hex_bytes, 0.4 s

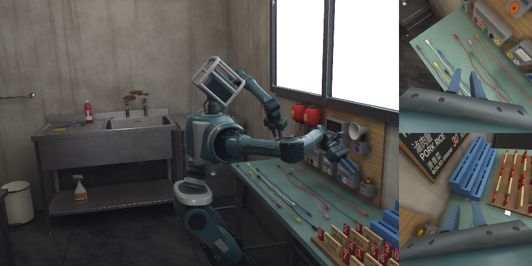R 609 502 1425, 52 64 -57, -74 -1 -68, 27. L 397 455 1900, 24 85 48, 77 14 -62, 21. Base. Camera 717, -1 22 98, 100 4 0

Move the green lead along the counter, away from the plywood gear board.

6AF8098D275A80388EC13860945B7E9F7970520CE4800800800
